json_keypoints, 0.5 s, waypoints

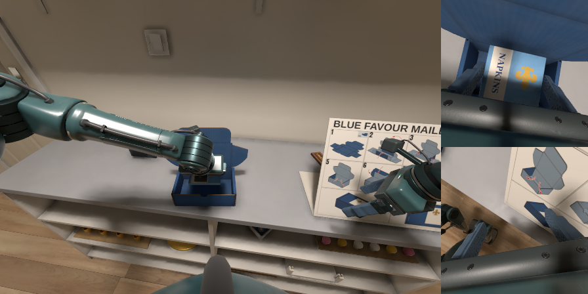R 351 -353 128, 34 25 -91, 59 -81 -1, 99. L 476 42 103, 54 -1 -84, -2 -100 0, 98. Base. Camera 115 -1 488, 79 -1 -62, -1 -100 0
{"right": {"points": [310.1, -383.4, 237.2, 316.0, -304.9, 128.7, 385.8, -401.5, 128.1]}, "left": {"points": [411.2, 42.8, 203.5, 475.1, -16.9, 102.4, 477.7, 100.6, 103.0]}, "base": [0.0, 0.0, 0.000]}

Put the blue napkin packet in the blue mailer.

{"right": {"points": [310.3, -383.4, 236.9, 316.1, -305.0, 128.5, 385.9, -401.5, 127.8]}, "left": {"points": [407.6, 42.1, 121.1, 471.2, -14.6, 19.7, 473.7, 97.4, 20.5]}}
